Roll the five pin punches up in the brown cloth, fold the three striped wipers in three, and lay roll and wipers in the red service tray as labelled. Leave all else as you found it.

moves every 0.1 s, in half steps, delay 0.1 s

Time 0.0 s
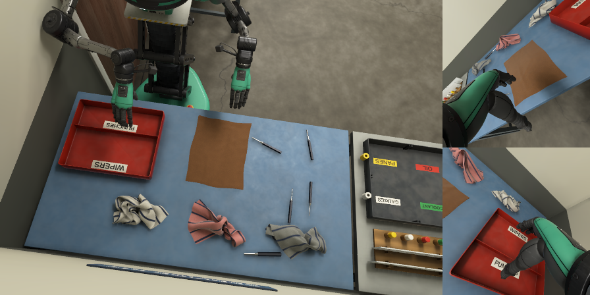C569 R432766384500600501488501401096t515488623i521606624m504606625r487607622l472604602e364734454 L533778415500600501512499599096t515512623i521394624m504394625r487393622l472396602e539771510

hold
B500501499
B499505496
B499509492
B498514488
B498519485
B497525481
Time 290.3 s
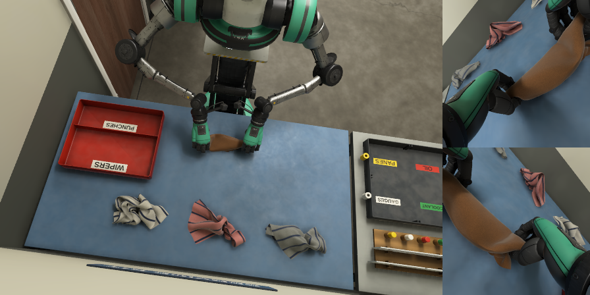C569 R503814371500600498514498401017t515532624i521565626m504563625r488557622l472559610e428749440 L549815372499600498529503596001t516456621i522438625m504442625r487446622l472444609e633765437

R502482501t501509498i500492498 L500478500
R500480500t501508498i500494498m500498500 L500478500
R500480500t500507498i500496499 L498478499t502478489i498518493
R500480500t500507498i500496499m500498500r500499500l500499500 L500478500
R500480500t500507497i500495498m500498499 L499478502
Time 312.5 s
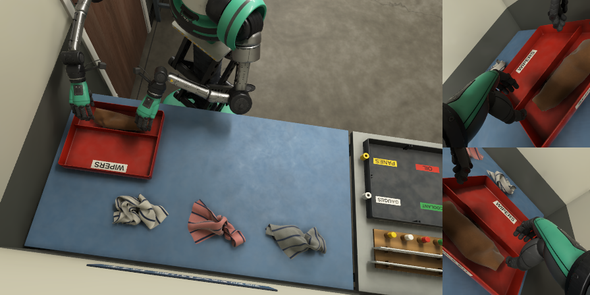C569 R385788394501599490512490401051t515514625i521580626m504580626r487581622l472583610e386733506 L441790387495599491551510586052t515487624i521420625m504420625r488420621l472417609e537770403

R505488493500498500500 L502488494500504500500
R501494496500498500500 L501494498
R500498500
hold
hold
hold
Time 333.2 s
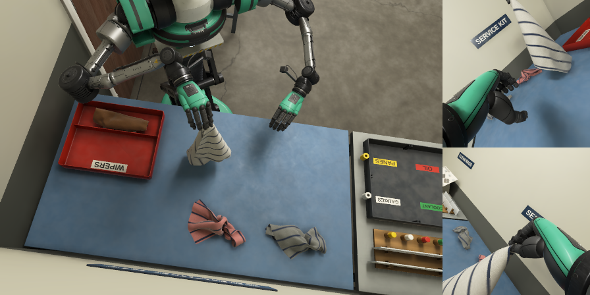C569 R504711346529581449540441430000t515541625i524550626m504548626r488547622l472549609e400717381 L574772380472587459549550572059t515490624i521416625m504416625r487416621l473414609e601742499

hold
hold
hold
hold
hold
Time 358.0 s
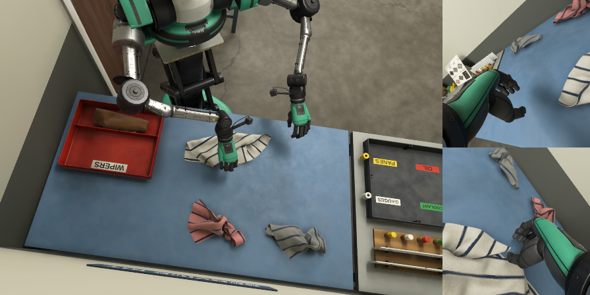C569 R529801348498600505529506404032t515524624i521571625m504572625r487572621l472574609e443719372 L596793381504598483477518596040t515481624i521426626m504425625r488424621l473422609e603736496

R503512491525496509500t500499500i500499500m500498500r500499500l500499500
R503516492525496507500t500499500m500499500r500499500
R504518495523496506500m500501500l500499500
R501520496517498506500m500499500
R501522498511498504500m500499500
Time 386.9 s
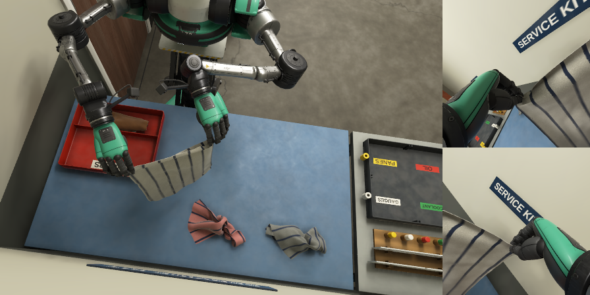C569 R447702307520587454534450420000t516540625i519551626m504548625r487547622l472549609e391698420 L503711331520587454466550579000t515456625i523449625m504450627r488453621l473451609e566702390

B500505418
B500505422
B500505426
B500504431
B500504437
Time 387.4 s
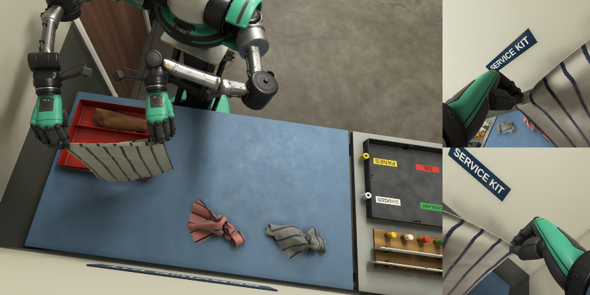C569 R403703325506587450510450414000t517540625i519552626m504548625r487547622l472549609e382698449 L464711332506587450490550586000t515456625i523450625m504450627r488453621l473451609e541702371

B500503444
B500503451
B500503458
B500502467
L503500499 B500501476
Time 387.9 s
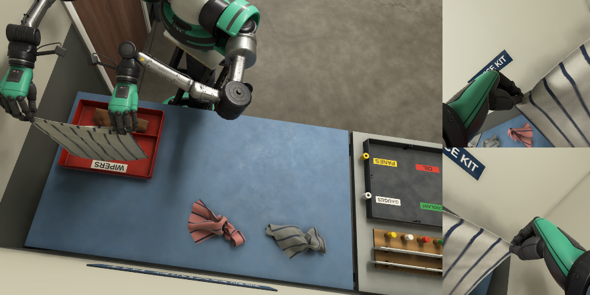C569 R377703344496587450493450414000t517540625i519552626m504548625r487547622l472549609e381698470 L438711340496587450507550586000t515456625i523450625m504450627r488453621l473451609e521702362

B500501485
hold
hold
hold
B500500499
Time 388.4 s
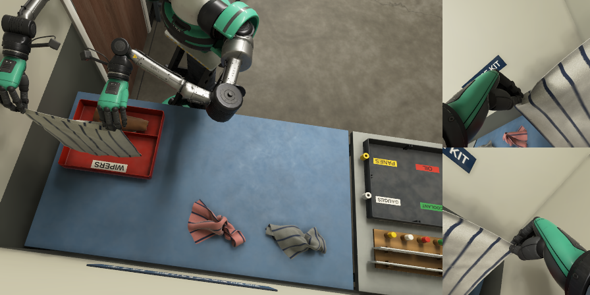C569 R371703350493587450488450414000t517540625i519552626m504548625r487547622l472549609e381698475 L432711342493587451511550586000t515456625i523450625m504450627r488453621l473451609e516702361

hold
hold
hold
hold
hold
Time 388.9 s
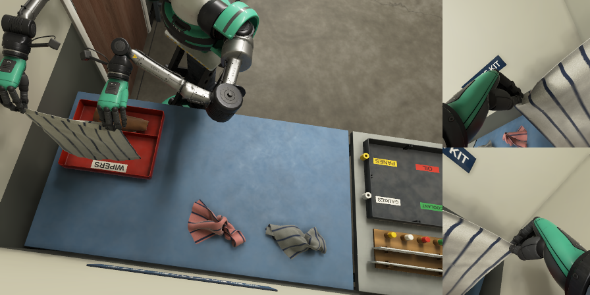C569 R371703350493587450488450414000t517540625i519552626m504548625r487547622l472549609e381698475 L431711342493587451511550586000t515456625i523450625m504450627r488453621l473451609e516702360

hold
hold
hold
hold
hold
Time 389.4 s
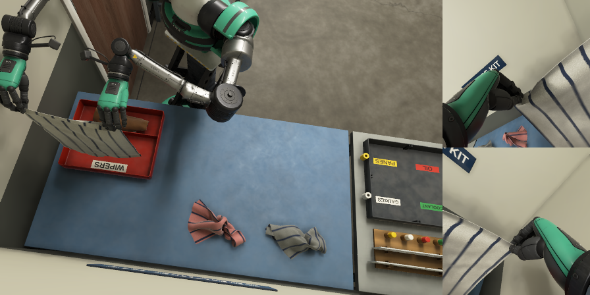C569 R371703350493587450488450414000t517540625i519552626m504548625r487547622l472549609e381698475 L431711342493587451511550586000t515456625i523450625m504450627r488453621l473451609e516702360

hold
hold
hold
hold
hold
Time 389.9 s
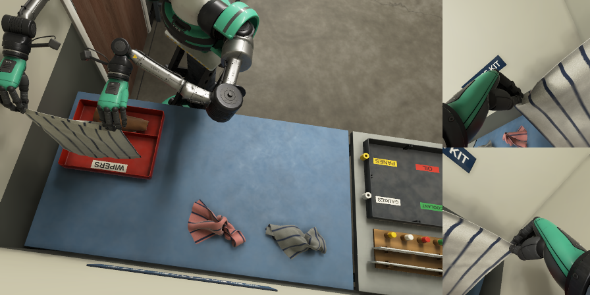C569 R371703350493587450488450414000t517540625i519552626m504548625r487547622l472549609e381698475 L431711342493587451511550586000t515456625i523450625m504450627r488453621l473451609e516702360

hold
hold
hold
hold
hold
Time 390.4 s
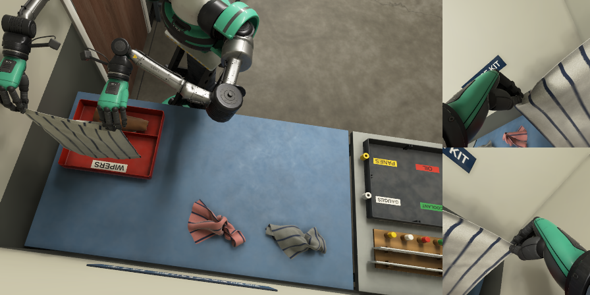C569 R371703350493587450488450414000t517540625i519552626m504548625r487547622l472549609e381698475 L431711342493587451511550586000t515456625i523450625m504450627r488453621l473451609e516702360

hold
hold
R501502496 L501502496
R501506490 L501506492
R502514484 L502514484
R502520477 L501520479
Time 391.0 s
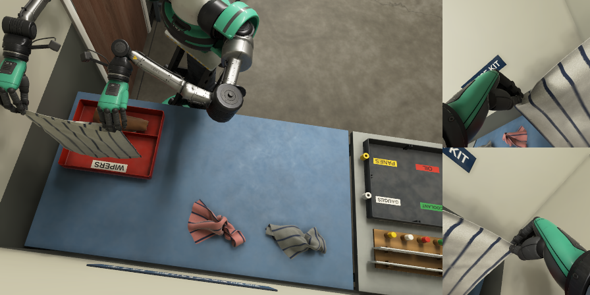C569 R371703349493587450488450414000t517540625i519552626m504548625r487547622l472549609e381698475 L431712341493587451511550586000t515456625i523450625m504449627r488453621l473451609e516703360

R502524475500498500500 L503524478500498500500
R502526477 L503526480
R500526481 L502526484
R501524485 L502526488
R501524490 L503524491
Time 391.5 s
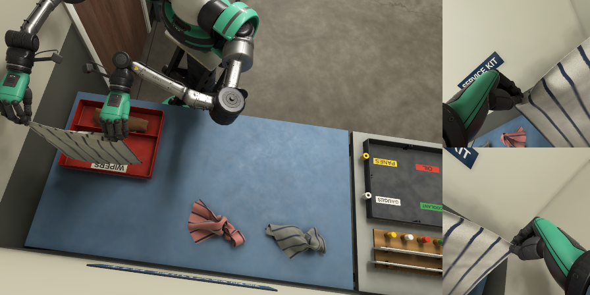C569 R371710343494587450489450414000t517540625i519552626m504548625r487547622l472549609e384701470 L432718336494587451511550586000t515456625i523450625m504449627r488453621l473451609e519706360

R503526492 L503526492
R502526494 L502526494
R502526494500498500500 L501526496500498500500
R501526496 L501526498
R500526500 L500528500
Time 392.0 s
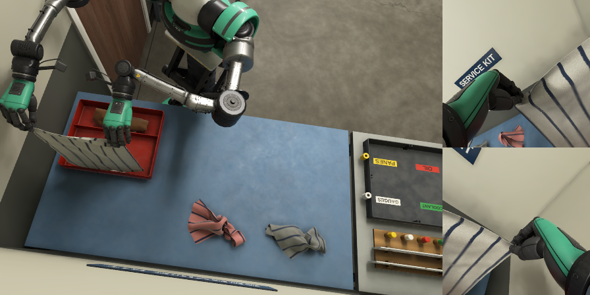C569 R372718341494587450490450414000t517540625i519552626m504548625r487547622l472549609e384705468 L432726334494587451510550586000t515456625i523450625m504449627r488453621l473451609e520710359

R500528506 L501528504e504504499
R500528511 L502526511
R501524515 L503522516
R504520518 L502522518
R503518522e487502525 L503520520
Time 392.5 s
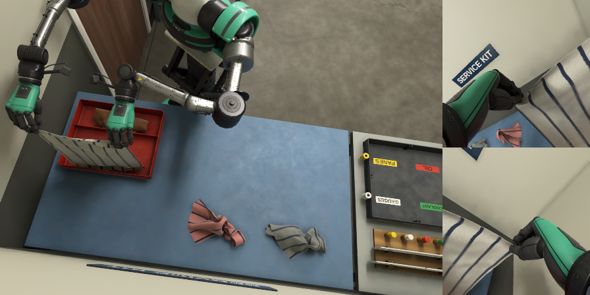C569 R372724343494587450490450414000t517540625i519552626m504548625r487547622l472549609e382707471 L433732336494587450510550586000t515456625i523450625m504449627r488453621l473451609e521711359

R502516524 L504518525
R501514528 L503514527
R503514529 L503514529
R503516529 L505514529
R503516529 L505516527
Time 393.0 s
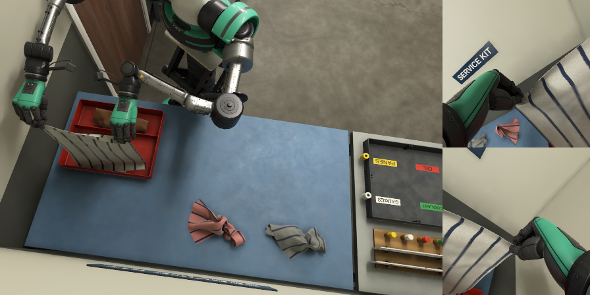C569 R373728350494587450490450414000t517540625i519552626m504548625r487547622l472549609e379708478 L433737343494587451510550586000t515456625i523450625m504449627r488453621l473451609e519714360

R503516527 L504516525
R505518523 L503518522
R503520520 L503520522
R502520520 L503522520
R502520520 L503522520
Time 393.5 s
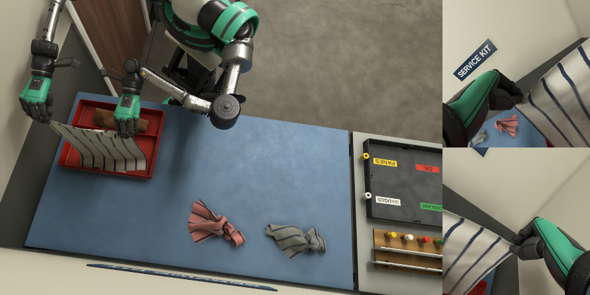C569 R374733356494587450490450414000t517540625i519552626m504548625r487547622l472549609e377711485 L434741349494587451510550586000t515456625i523450625m504449627r488453621l473451609e518716360

R502522520 L502520518e493500502
R502524520 L502522518e493498502
R502522518 L502522518e493500502
R502524518 L502524518e493498502
R503526516 L503526516e494488500
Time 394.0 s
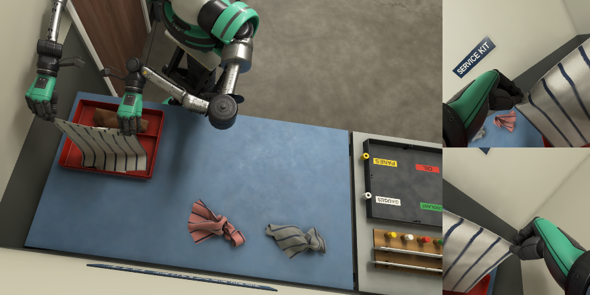C569 R374740361494587450490450414000t517540625i519552626m504548625r487547622l472549609e375714491 L435748354494587451510550586000t515456625i523450625m504449627r488453621l473451609e516717360

R500524517 L503524516e491484501
R503526516 L502526518e492486499
R501526515 L503526516e491492501
R501528515 L504528514e490500503
R502524513 L502524513e490500503
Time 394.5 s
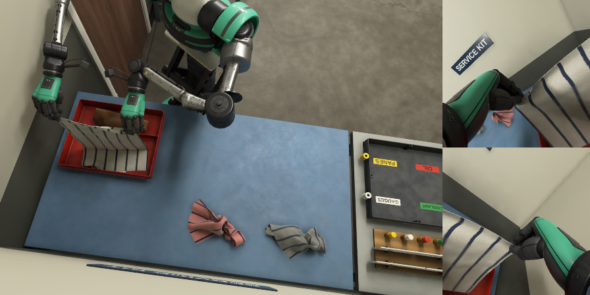C569 R375746365494587450490450414000t517540625i519552626m504548625r487547622l472549609e375717495 L435755358494587450510550586000t515456625i523450625m504449627r488453621l473451609e514715361

R502526511 L502526511e490500503
R501520509 L501520509e493502502
R500512506 L501512504e496500501
R501506503 L501506503
hold
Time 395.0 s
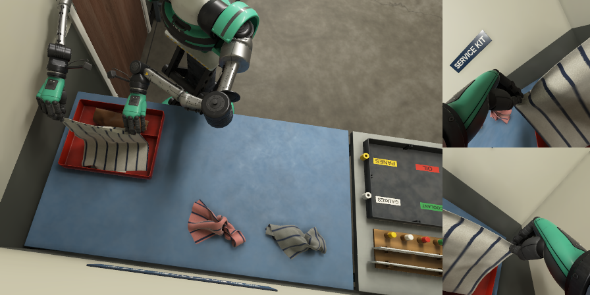C569 R375751367495587450490450414000t517540625i519552626m504548625r487547622l472549609e375719497 L435759360494587451510550586000t515456625i523450625m504449627r488453621l473451609e512715361

hold
hold
hold
hold
hold
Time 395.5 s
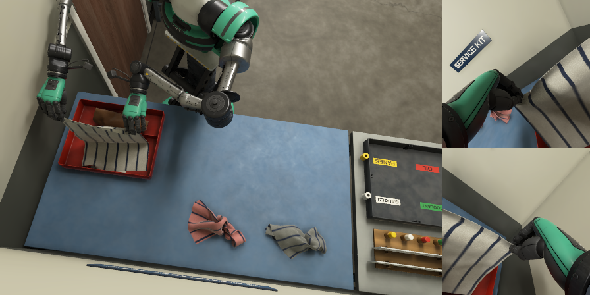C569 R375751367495587450490450414000t517540625i519552626m504548625r487547622l472549609e375720497 L436759360494587451510550586000t515456625i523450625m504449627r488453621l473451609e512715361

L501498498
hold
hold
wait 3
R500502500 L501504503
R499508496 L501510503
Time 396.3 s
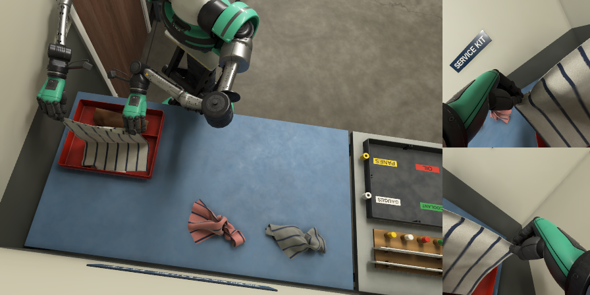C569 R375751367495587450490450414000t517540625i519552626m504548625r487547622l472549609e375720497 L435759360494587451510550586000t515456625i523450625m504449627r488453621l473451609e512715361

R499516491 L501518503
R500524487 L501524503
R501528485499500502500 L503528503
R499526485 L504528501
R500524483 L502526501498500499500
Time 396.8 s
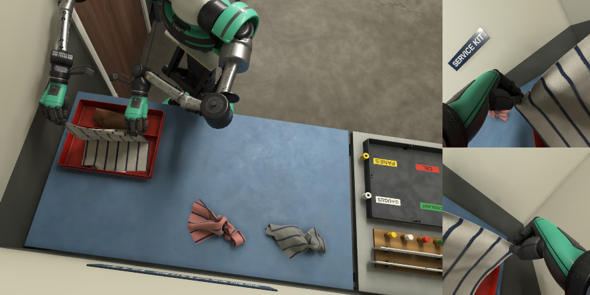C569 R375757364494586450490450414000t517540625i519552626m504548625r487547622l472549609e376723493 L436765361494587451510550586000t515456625i523450625m504449627r488453621l473451609e512718361

R498524482 L503524499
R499522478 L502524494
R498520476 L502522488
R499520472 L500520481
R498520470 L500518475e510498497
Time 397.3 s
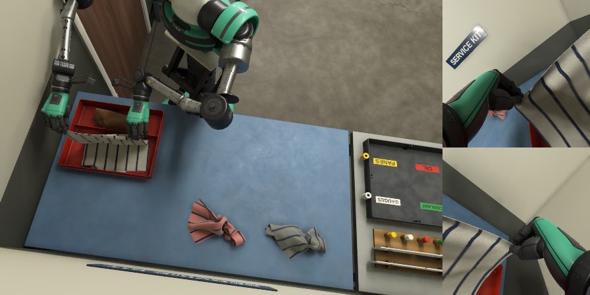C569 R375762359494586450490450414000t517540625i519552626m504548625r487547622l472549609e377725489 L436771359494586450510550586000t515456625i523450625m504449627r488453621l473451609e512721362

R499518468e510498465 L502518471e511496498
R499516468e511496463 L500516468
R499512466e513500462 L499516466
R497516465 L501516462
R497514467 L499516461
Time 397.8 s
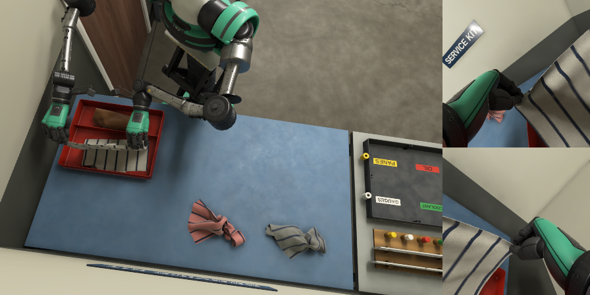C569 R375767350494586450490450414000t517540625i519552626m504548625r487547622l472549609e380725480 L436776351494586450510550586000t515456625i523450625m504449627r488453621l473451609e514721361

R496516469 L499516461
R498514470 L498516463
R499518472 L499516466
R498518474 L500518468
R499520478 L499518472
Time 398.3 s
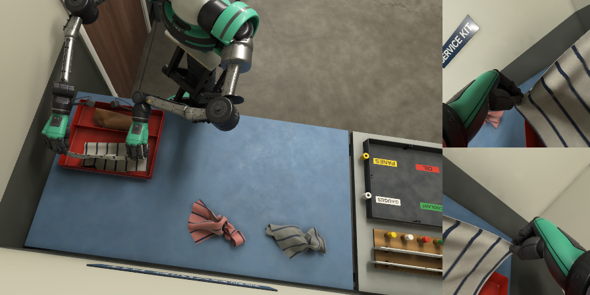C569 R374773342494587450490450414000t517540625i519552626m504548625r487547622l472549609e385725469 L436781341495586450510550586000t515456625i523450625m504449627r488453621l473451609e517722361

R498518482 L499520478
R498520489 L499522485
R498522493 L499524491e496504501
R499524497 L499524496
R498528499 L500526500
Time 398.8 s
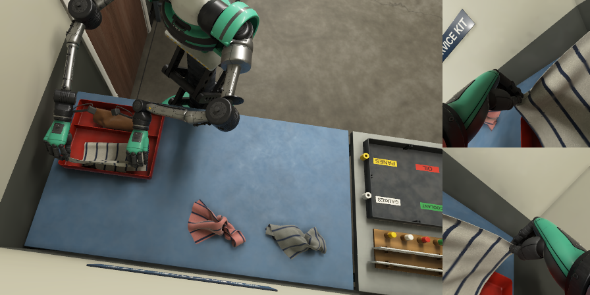C569 R374778339494586450490450414000t517540625i519552626m504548625r487547622l472549609e388726465 L436786337494586450510550586000t515456625i523450625m504449627r488453621l473451609e517724361

R498528499 L500528500
R500522500 L500522500
R500514500 L502514501
L502506501
hold
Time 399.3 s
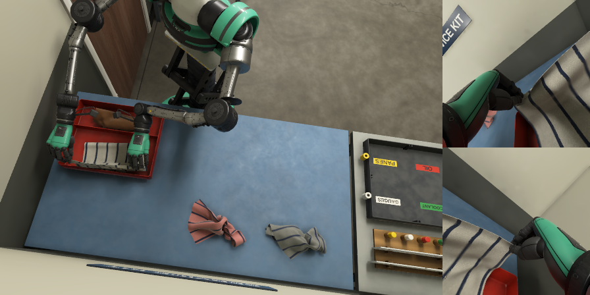C569 R374783339494586450490450414000t517540625i519552626m504548625r487547622l472549609e390728463 L435792337494586450510550586000t515456625i523450625m504449627r488453621l473451609e516726362

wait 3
R500500500
R499502502 L500500500
R500504506 L501502503
R500508513 L500508506
R502514520 L500514513
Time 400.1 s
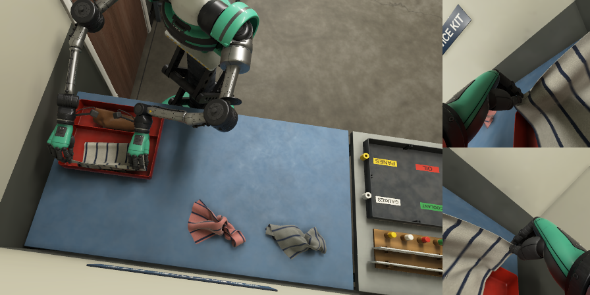C569 R374784339494586450490450414000t517540625i519552626m504548625r487547622l472549609e390729463 L435792337494586450510550586000t515456625i523450625m504449627r488453621l473451609e516727362

R502518524 L501516515
R502518526 L500518517
R502518526 L500518517
R501520528502500501500 L502518518
R501520528 L502516520e492504504
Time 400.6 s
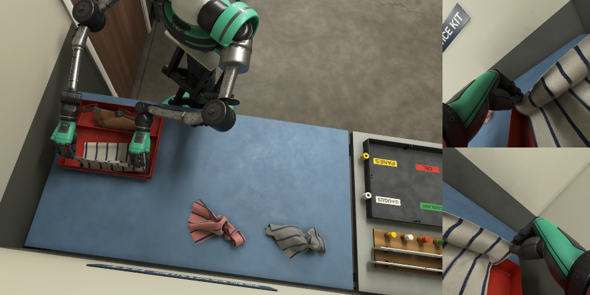C569 R374788345494586450490450414000t517540625i519552626m504548625r487547622l472549609e388736470 L435796341494586450510550586000t515456625i523450625m504449627r488453621l473451609e514729363

R502520526 L502516520e490504505
R501520528 L500514519
R501520528 L502516520
R502520526 L501516522
R502520526 L501514522
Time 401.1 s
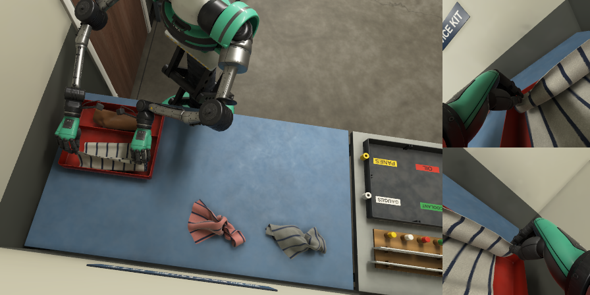C569 R375793352494587451490450414000t517540625i519552626m504548625r487547622l472549609e387741477 L436800346494586450510550586000t515456625i523450625m504449627r488453621l473451609e512732365

R502520526 L501512522
R502520526 L502512524
R503520527 L502514526
R501520528 L502514526
R501520528 L502512526
